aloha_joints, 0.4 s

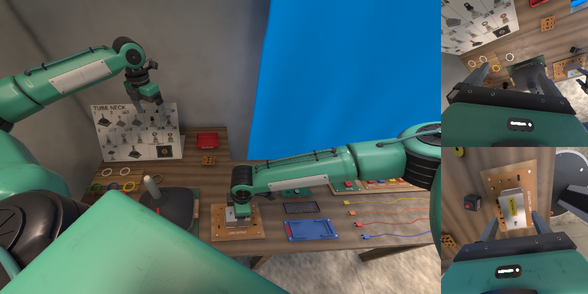R joints 92 -2 -119 107 82 -62 -10, 378 96 112, 0 0 -100, -86 -51 0, 74. L joints 100 85 -90 110 94 -99 25, 468 512 352, 0 0 -100, 0 -100 0, 110. Torso joints 686. Base. Camera 126 40 726, 61 31 -73, 46 -89 0
[1.742, 1.479, -1.574, 1.914, 1.641, -1.723, 0.440, 1.00, 1.602, -0.039, -2.075, 1.867, 1.438, -1.083, -0.178, 0.68, 0.686, 0.000, 0.000, 0.000]

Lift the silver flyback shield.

[1.740, 1.481, -1.575, 1.915, 1.640, -1.720, 0.440, 1.00, 1.599, -0.042, -2.084, 1.861, 1.436, -1.074, -0.183, 0.68, 0.687, 0.000, 0.000, 0.000]
